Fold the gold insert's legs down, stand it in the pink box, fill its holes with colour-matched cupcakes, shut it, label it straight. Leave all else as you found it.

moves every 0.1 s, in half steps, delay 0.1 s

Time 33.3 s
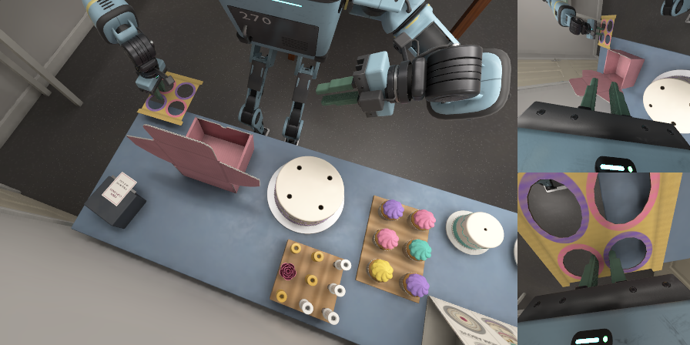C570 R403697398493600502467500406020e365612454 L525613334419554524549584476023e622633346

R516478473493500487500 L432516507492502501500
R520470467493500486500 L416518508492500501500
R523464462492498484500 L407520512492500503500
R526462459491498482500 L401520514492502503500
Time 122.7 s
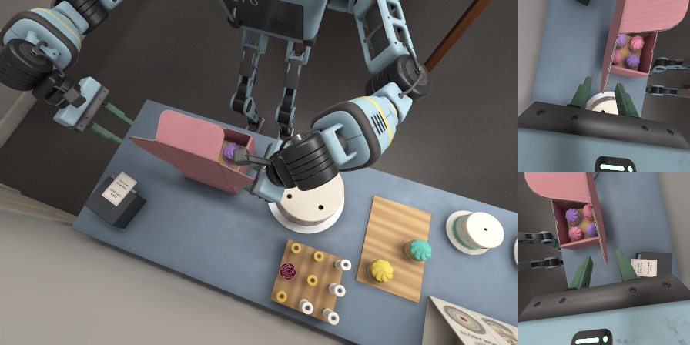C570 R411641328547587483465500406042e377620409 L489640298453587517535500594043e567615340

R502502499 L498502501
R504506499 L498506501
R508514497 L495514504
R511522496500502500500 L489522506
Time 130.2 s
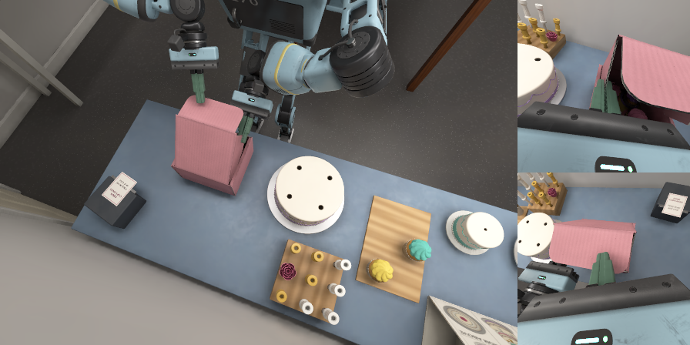C570 R455646354502574433400500498000e381586407 L479665333470537412405497531002e543599341

L500502500503500501518
hold
hold
L500498500500500500500
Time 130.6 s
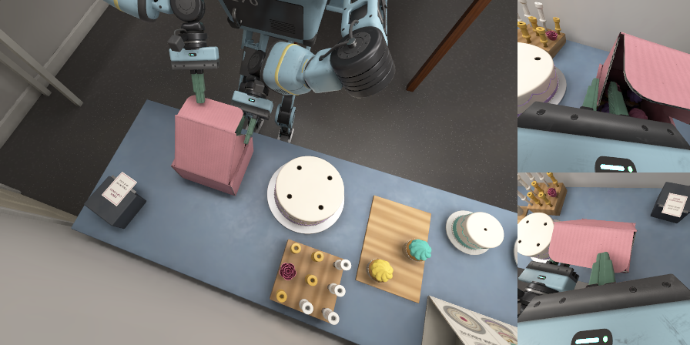C570 R455646354502574433400500498000e381586407 L480665333470538412405497531020e544599341

L501498502
L502496506504500499500
L503492516509500497500
L507486527517498494500
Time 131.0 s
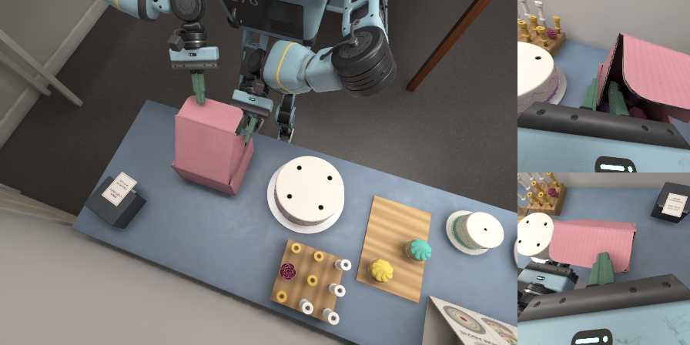C570 R455646354502574433400500498000e381586407 L480664334470541414405497531020e545598341

L512482534525498491480
L517480532529500492500e538464500
L524480526533504493500e556462502
L529484515534510494500e582462505
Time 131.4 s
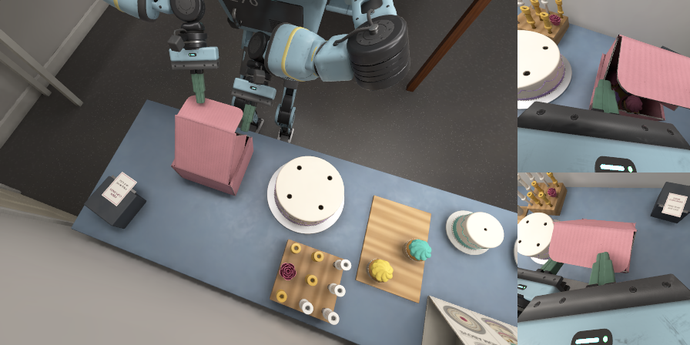C570 R455646354502574433400500498000e381586407 L484660341473559424405496531000e553591341

L532484508535514496500
L535488505537516496500
L532482500535516498500
L523478492535516498500
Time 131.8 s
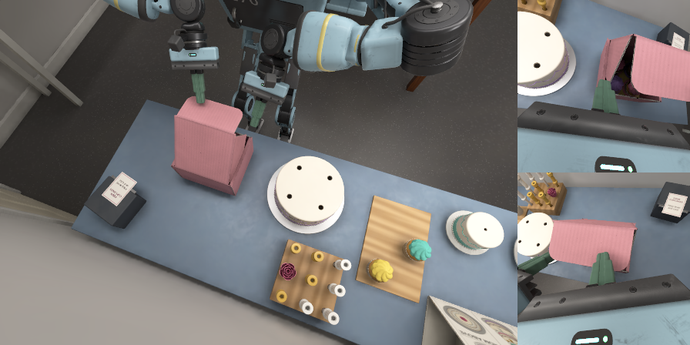C570 R455646354502574433400500498000e381586407 L491656342467577445409489539000e575585344

L510470480537514498500
R500502500 L491460463537514498500
R498504501500498500500 L475450452535516498500
R499510503 L461444444535516496500
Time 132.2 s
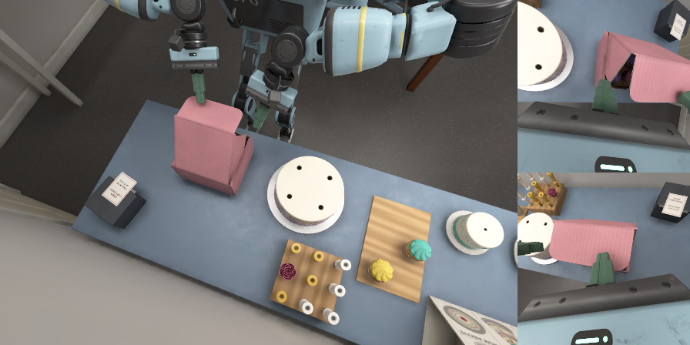C570 R455646354502574433400500497000e381586407 L490648335463589472413478545000e585581349

R497514503500498500500 L452442441533516497500
R498518505 L439456447527514499500
R498518505500498500500 L429476455521510499500
R499514504 L415496464515506499500e406512480
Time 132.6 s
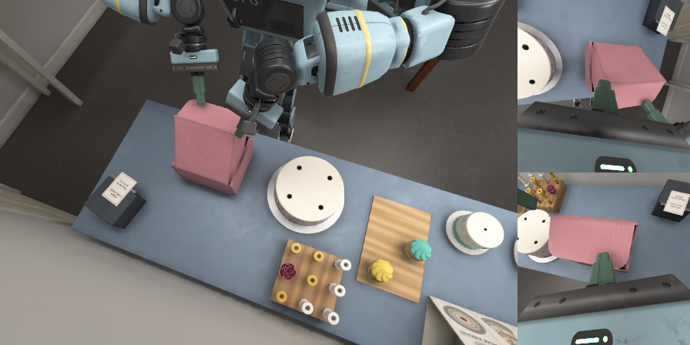C570 R455649355503574433400500496000e380589407 L477638323462593494418470548000e572582345

R499510503500498500500 L406514473508502499500e402514485
L407528488504502501500e401518490
R500502500 L415540504503502501500
L435552525502502499500
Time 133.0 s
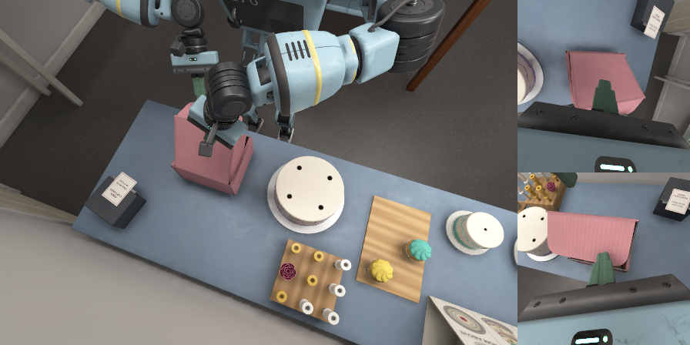C570 R455651355503574433400500495000e380590407 L460642320462593500419467548000e556584343

L454556539502502499500
R500504500 L475550543503500501500
R500510500 L492538537503500501500
R501520502 L502526529
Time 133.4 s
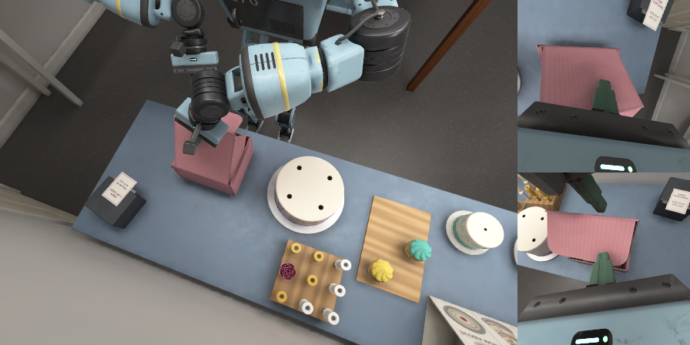C570 R455652355503574433400500495000e380590407 L451653329462593503419466548000e546590342

R501530502e503512490 L505520521
R501538502 L506516517
R499540498 L505514513
R498540494 L503512509
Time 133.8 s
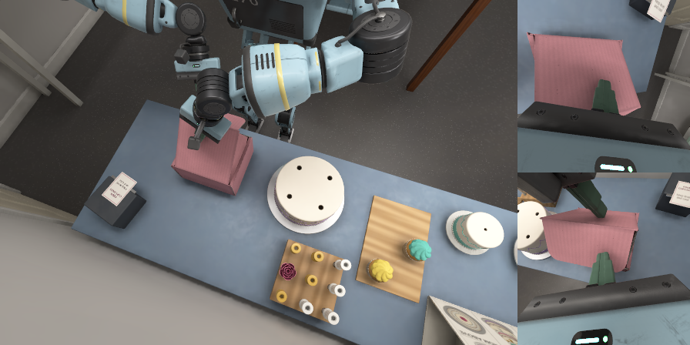C570 R455659356503574433400500495000e381595405 L452657332462593503419466548000e547590342

R497534492 L503510508
R495526491 L502506506
R494520489 L501504504
R495512493
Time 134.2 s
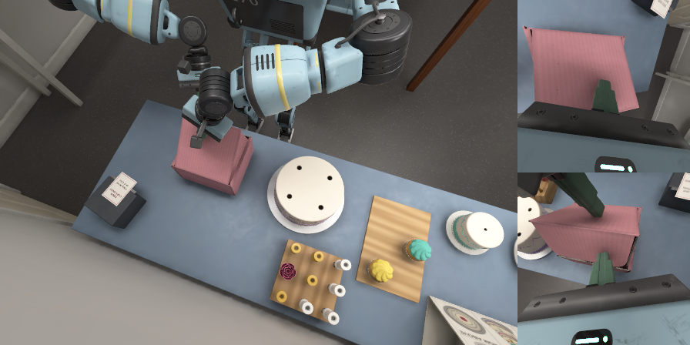C570 R454664354504574433400501495000e380599405 L452658334463593503419466548000e547591342

R499506496
hold
hold
R499510496 L501504502
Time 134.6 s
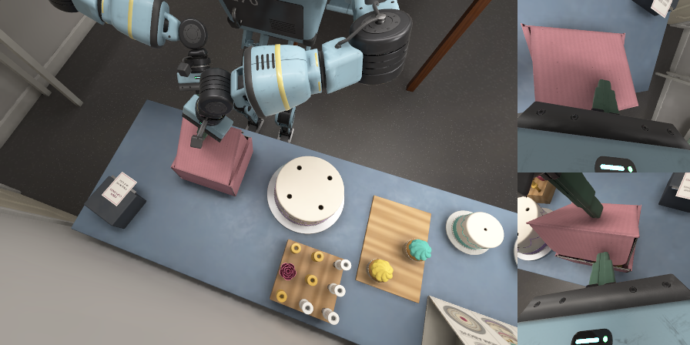C570 R454665354503574433400500495000e380600405 L452658334463593503419466548000e548591342

R498518494e505506496 L502508506
R499526496e506506494 L503514508
R500528500e504514494 L503516509
R502530506e504520494 L504520511
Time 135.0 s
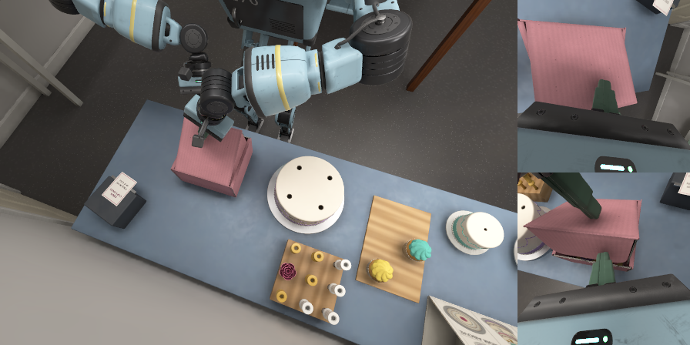C570 R454670353503574433400500495000e381602404 L453661336463593503419466548000e548591341

R503526509e505524496 L504518511
R507522514 L506516511
R507514519 L505514509
R504504524 L503516508
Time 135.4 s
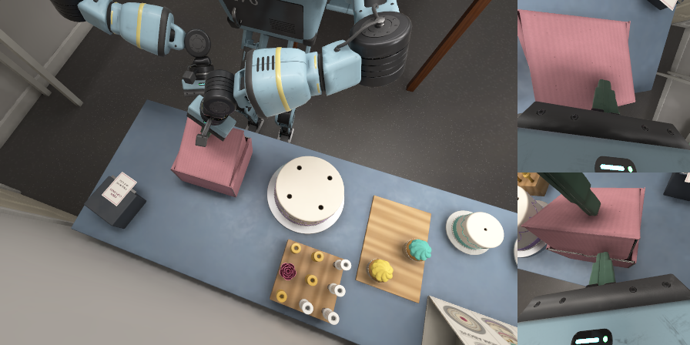C570 R455674356504574433400501495000e382606403 L454664338462593503419466548000e548592341

R499494528501500502500 L503516508
R491484529 L503518508
R484476527500500500500 L503522508
R475474519500502494500e469482534 L503524508
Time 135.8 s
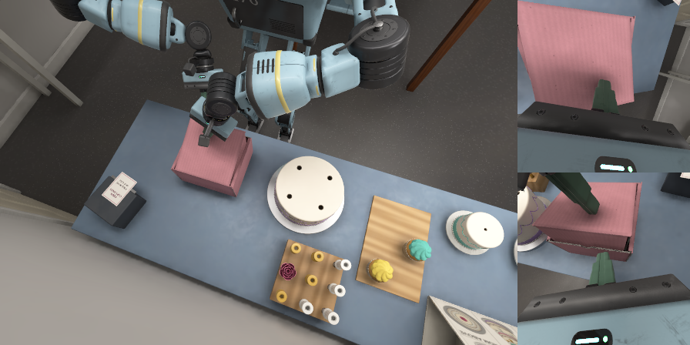C570 R454672362503574433400500495000e380606404 L454667339462593503419466548000e548593341

R469478509498506488500e460486544 L503524508
R466488495498510482500e460500548 L503524508
R466498482497512473530e456514556 L503524508
R465504472497514467500 L501522504
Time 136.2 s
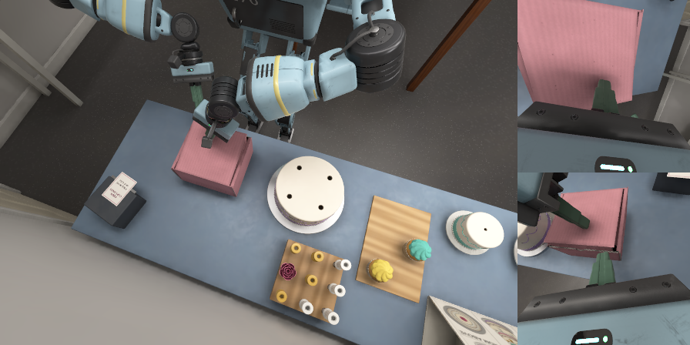C570 R447668362509573432401513502000e370604416 L455673340463593503419466548000e548596341

R464506468496516465500 L501518502
R464506468496516465500 L501516502
R464508468494516466500 L501514502
R464508468494516466500e477524548 L501514502
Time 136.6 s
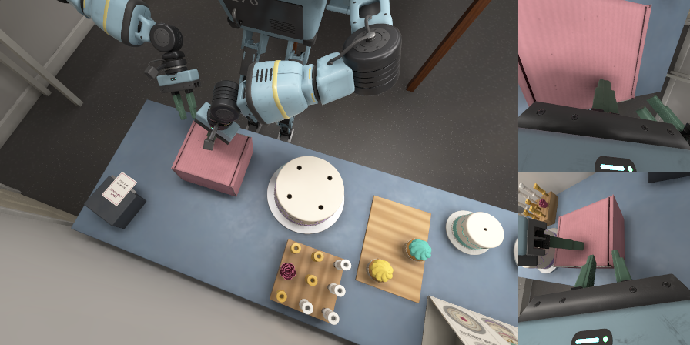C570 R439669355518567428408538512030e363611428 L455676341463593503419466548000e547597341

R462508469496516465500e482522545 L501512502
R462506471496516465500e485522541
R462508471496518463500e489536540
R462510471494518466500e491548541
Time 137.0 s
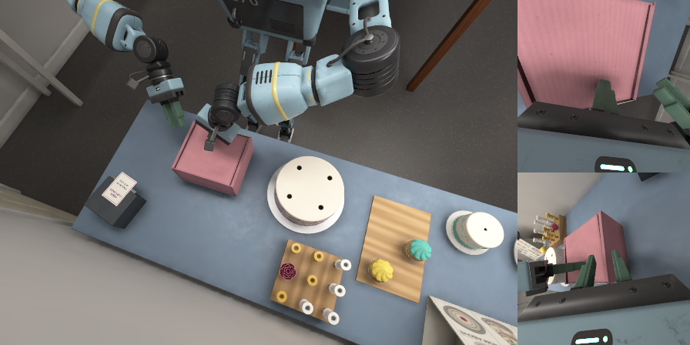C570 R431671348526559424424561522030e360616437 L455677341462593503419466548000e547598340

R460510470494516466500e495554542
R460508470494516466500e499556540
R460508470496518465500e504556535
R460508470496518465500e506552530
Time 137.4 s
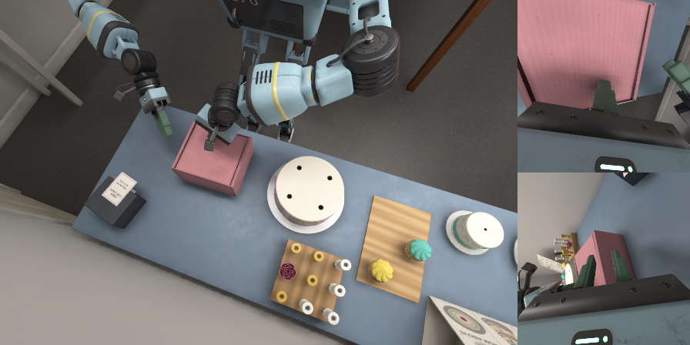C570 R423673341530550419445579528030e360628445 L455677341463593503419466548000e547598341

R460510470494518466500e509552526
R460512470494518466500e514554521
R460510470494518466500e517556519
R458512470494518466500e521560518
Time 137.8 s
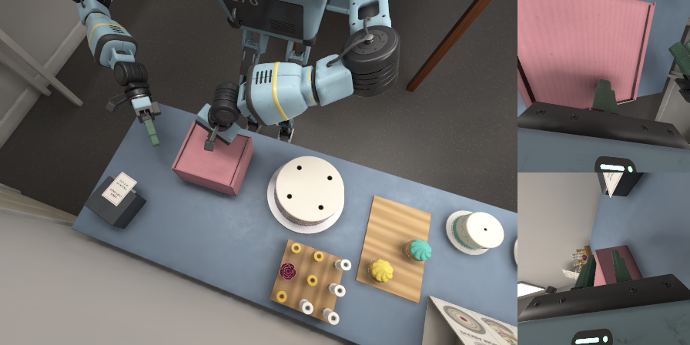C570 R414675335530539413471591531030e362639450 L455677341463593503419466548000e547598340

R458512470493518467500e526560514
R460514470493518467500e529558511
R458512470495520468500e532556506
R461514473496518470500e530550502
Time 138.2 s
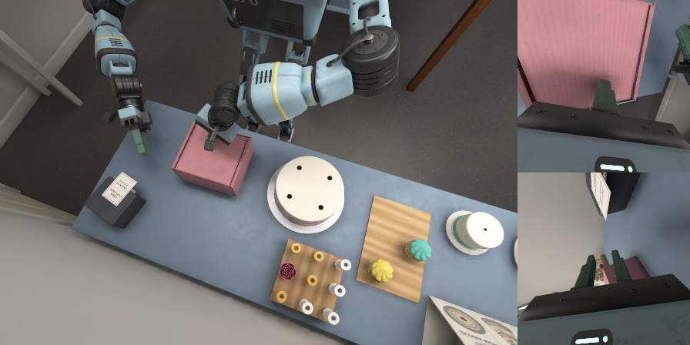C570 R405678328527528408499596529030e368651452 L455677341463593503419466548000e547598340

R466510476495516472500e527540499
R474508481497512480500e520528497
R483504489498508488500
hold
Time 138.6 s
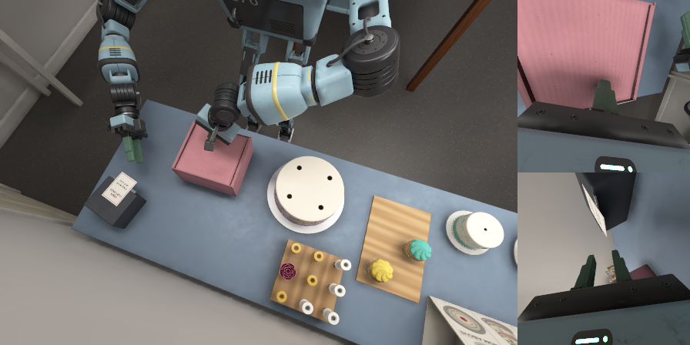C570 R400679324523523405516595527030e372656451 L455677341463593503419466548000e547598340

R499500498
R500500500500500500500
hold
R499500498500500500497
R498504494500500500497 L500498500
